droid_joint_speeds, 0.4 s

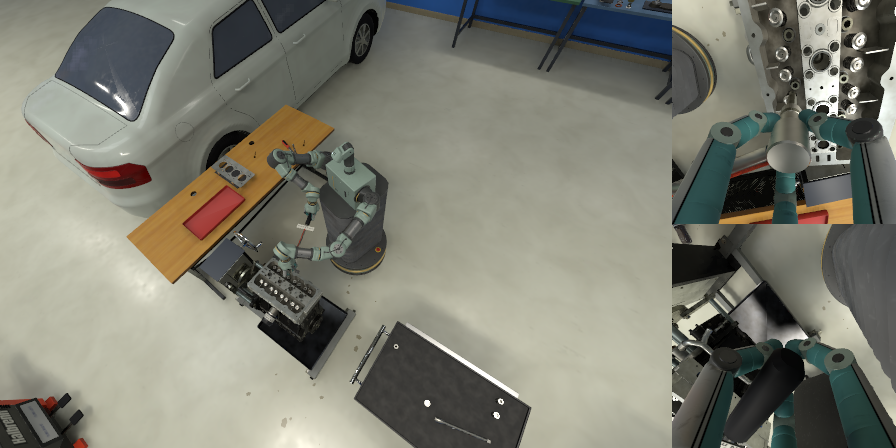R joints 128 9 -120 140 107 -65 14, 324 -47 948, 22 -3 -98, -60 78 -15, 4, tips 0 -10 147, 8 5 146, -9 5 147. L joints 90 21 -64 62 124 -138 -55, 645 196 1018, 11 0 -99, 79 60 9, 15, tips 0 24 145, 11 -5 146, -9 -3 145. Torso joints 321. Base. Camera 686 884 2515, -25 -43 -87, -78 62 -9

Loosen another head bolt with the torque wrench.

[0.01, -0.02, 0.01, -0.01, 0.01, 0.00, 0.01, 0.99, 0.000, 0.000, 0.000, 0.000, 0.000, 0.000, 0.000, 0.000, 0.000, 0.00, 0.02, 0.00, 0.02, 0.01, 0.00, 0.00, 0.81, 0.000, 0.000, 0.000, 0.000, 0.000, 0.000, 0.000, 0.000, 0.000, 0.000, 0.001, -0.003, -0.004]
